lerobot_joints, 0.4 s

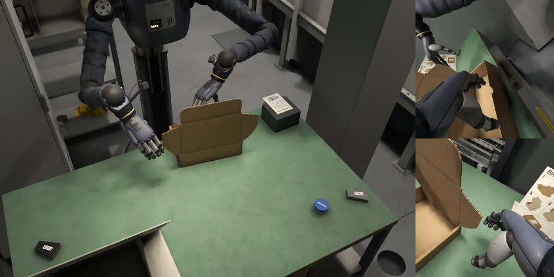R joints 43 27 -12 88 48 -90 13, 623 -238 154, -12 29 -95, 98 17 -7, 77, tips 15 1 124, 21 93 125, 4 93 125, -13 94 121, -28 95 107. L joints 62 35 -69 105 73 -60 -29, 508 24 107, 25 1 -97, -3 100 0, 83, tips 15 2 124, 21 -96 126, 4 -96 125, -13 -97 121, -27 -95 107. Torso joints 762. Base. Camera 1567 -478 1150, -63 30 -71, 43 90 0
{"right_j1.pos": 42.7, "right_j2.pos": 26.9, "right_j3.pos": -12.1, "right_j4.pos": 88.3, "right_j5.pos": 47.7, "right_j6.pos": -90.1, "right_j7.pos": 12.8, "right_grip.pos": 80, "right_thumb_x.pos": 14.7, "right_thumb_y.pos": 1.0, "right_thumb_z.pos": 124.2, "right_index_x.pos": 21.2, "right_index_y.pos": 93.0, "right_index_z.pos": 125.4, "right_middle_x.pos": 4.1, "right_middle_y.pos": 92.9, "right_middle_z.pos": 125.4, "right_ring_x.pos": -13.0, "right_ring_y.pos": 93.6, "right_ring_z.pos": 121.3, "right_little_x.pos": -28.1, "right_little_y.pos": 95.3, "right_little_z.pos": 107.0, "left_j1.pos": 62.0, "left_j2.pos": 34.6, "left_j3.pos": -69.3, "left_j4.pos": 105.2, "left_j5.pos": 72.7, "left_j6.pos": -60.0, "left_j7.pos": -29.0, "left_grip.pos": 87, "left_thumb_x.pos": 14.7, "left_thumb_y.pos": 2.1, "left_thumb_z.pos": 124.2, "left_index_x.pos": 21.3, "left_index_y.pos": -96.1, "left_index_z.pos": 125.6, "left_middle_x.pos": 4.2, "left_middle_y.pos": -96.0, "left_middle_z.pos": 125.4, "left_ring_x.pos": -12.9, "left_ring_y.pos": -96.7, "left_ring_z.pos": 121.5, "left_little_x.pos": -27.0, "left_little_y.pos": -95.4, "left_little_z.pos": 106.8, "t1.pos": 762.1, "forward.pos": 0.0, "left.pos": 0.0, "turn_left.pos": 0.0}

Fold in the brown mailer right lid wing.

{"right_j1.pos": 39.7, "right_j2.pos": 25.5, "right_j3.pos": -13.0, "right_j4.pos": 94.0, "right_j5.pos": 42.1, "right_j6.pos": -90.1, "right_j7.pos": 21.6, "right_grip.pos": 80, "right_thumb_x.pos": 14.7, "right_thumb_y.pos": 0.7, "right_thumb_z.pos": 124.2, "right_index_x.pos": 21.2, "right_index_y.pos": 93.2, "right_index_z.pos": 125.4, "right_middle_x.pos": 4.1, "right_middle_y.pos": 93.1, "right_middle_z.pos": 125.4, "right_ring_x.pos": -13.0, "right_ring_y.pos": 93.8, "right_ring_z.pos": 121.3, "right_little_x.pos": -28.1, "right_little_y.pos": 95.3, "right_little_z.pos": 107.1, "left_j1.pos": 61.5, "left_j2.pos": 29.4, "left_j3.pos": -69.4, "left_j4.pos": 88.7, "left_j5.pos": 85.0, "left_j6.pos": -61.4, "left_j7.pos": -49.4, "left_grip.pos": 86, "left_thumb_x.pos": 14.8, "left_thumb_y.pos": 1.8, "left_thumb_z.pos": 124.3, "left_index_x.pos": 21.3, "left_index_y.pos": -95.3, "left_index_z.pos": 125.6, "left_middle_x.pos": 4.2, "left_middle_y.pos": -96.2, "left_middle_z.pos": 125.4, "left_ring_x.pos": -12.8, "left_ring_y.pos": -96.9, "left_ring_z.pos": 121.5, "left_little_x.pos": -27.8, "left_little_y.pos": -96.5, "left_little_z.pos": 106.0, "t1.pos": 762.1, "forward.pos": -0.1, "left.pos": 0.0, "turn_left.pos": 0.0}
